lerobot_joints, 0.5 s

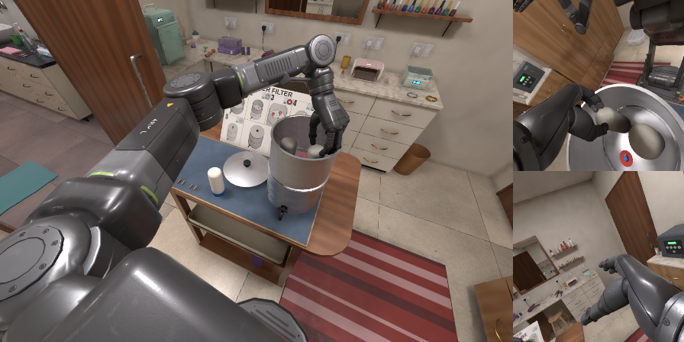R joints 12 50 70 139 -98 91 -104, 283 -370 1372, 75 60 -30, 67 -68 32, 96, tips 15 -12 123, 21 106 124, 4 106 125, -13 107 122, -28 104 102. L joints 90 23 -81 60 122 -94 -80, 507 118 1111, 0 0 -100, 51 86 -1, 30, tips 15 -24 125, 23 -69 126, 6 -69 126, -10 -40 66, -21 -39 60. Torso joints 379. Base. Head 30 48. Camera 61 70 1472, 58 32 -75, 50 -87 2
{"right_j1.pos": 12.3, "right_j2.pos": 50.0, "right_j3.pos": 70.4, "right_j4.pos": 139.0, "right_j5.pos": -98.3, "right_j6.pos": 91.0, "right_j7.pos": -104.1, "right_grip.pos": 100, "right_thumb_x.pos": 15.0, "right_thumb_y.pos": -12.1, "right_thumb_z.pos": 123.1, "right_index_x.pos": 21.1, "right_index_y.pos": 105.7, "right_index_z.pos": 124.2, "right_middle_x.pos": 4.0, "right_middle_y.pos": 106.4, "right_middle_z.pos": 125.3, "right_ring_x.pos": -12.5, "right_ring_y.pos": 106.7, "right_ring_z.pos": 121.6, "right_little_x.pos": -28.1, "right_little_y.pos": 104.4, "right_little_z.pos": 102.2, "left_j1.pos": 90.3, "left_j2.pos": 23.4, "left_j3.pos": -80.7, "left_j4.pos": 59.9, "left_j5.pos": 121.6, "left_j6.pos": -93.9, "left_j7.pos": -80.4, "left_grip.pos": 31, "left_thumb_x.pos": 15.0, "left_thumb_y.pos": -24.3, "left_thumb_z.pos": 124.5, "left_index_x.pos": 23.5, "left_index_y.pos": -69.3, "left_index_z.pos": 125.6, "left_middle_x.pos": 6.1, "left_middle_y.pos": -69.2, "left_middle_z.pos": 126.3, "left_ring_x.pos": -9.6, "left_ring_y.pos": -39.8, "left_ring_z.pos": 65.8, "left_little_x.pos": -20.9, "left_little_y.pos": -39.1, "left_little_z.pos": 59.6, "t1.pos": 379.4, "forward.pos": 0.0, "left.pos": 0.0, "turn_left.pos": 0.0, "pan.pos": 29.9, "tilt.pos": 48.1}

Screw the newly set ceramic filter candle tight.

{"right_j1.pos": 12.3, "right_j2.pos": 49.8, "right_j3.pos": 70.4, "right_j4.pos": 138.9, "right_j5.pos": -98.3, "right_j6.pos": 91.0, "right_j7.pos": -104.3, "right_grip.pos": 100, "right_thumb_x.pos": 14.9, "right_thumb_y.pos": -12.0, "right_thumb_z.pos": 123.1, "right_index_x.pos": 21.1, "right_index_y.pos": 105.6, "right_index_z.pos": 124.2, "right_middle_x.pos": 3.9, "right_middle_y.pos": 106.3, "right_middle_z.pos": 125.3, "right_ring_x.pos": -12.6, "right_ring_y.pos": 106.7, "right_ring_z.pos": 121.6, "right_little_x.pos": -28.2, "right_little_y.pos": 104.3, "right_little_z.pos": 102.2, "left_j1.pos": 93.4, "left_j2.pos": 38.6, "left_j3.pos": -86.0, "left_j4.pos": 88.4, "left_j5.pos": 105.1, "left_j6.pos": -62.7, "left_j7.pos": -22.9, "left_grip.pos": 29, "left_thumb_x.pos": 14.8, "left_thumb_y.pos": -24.9, "left_thumb_z.pos": 124.4, "left_index_x.pos": 23.5, "left_index_y.pos": -69.0, "left_index_z.pos": 125.5, "left_middle_x.pos": 6.1, "left_middle_y.pos": -65.6, "left_middle_z.pos": 124.7, "left_ring_x.pos": -9.7, "left_ring_y.pos": -39.8, "left_ring_z.pos": 65.9, "left_little_x.pos": -20.7, "left_little_y.pos": -39.1, "left_little_z.pos": 59.7, "t1.pos": 379.9, "forward.pos": 0.1, "left.pos": 0.0, "turn_left.pos": 0.0, "pan.pos": 29.9, "tilt.pos": 48.1}
